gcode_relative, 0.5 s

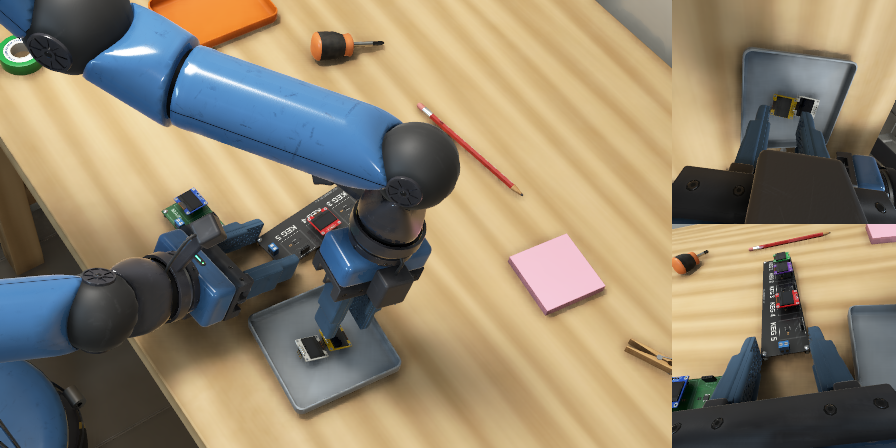R 522 242 868, 43 81 -40, 88 -47 0, 49. L 629 182 896, -16 -16 -97, -66 -72 23, 30. Camera 761 -370 1844, -15 56 -81, 93 35 7

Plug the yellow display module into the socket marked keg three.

T1 G91 G1 X0.0 Y0.0 Z0.0 A0.0 B0.0 C0.0 S40.0
T2 G91 G1 X-3.0 Y-4.7 Z-19.3 A1.2 B-1.1 C-0.2 S29.6
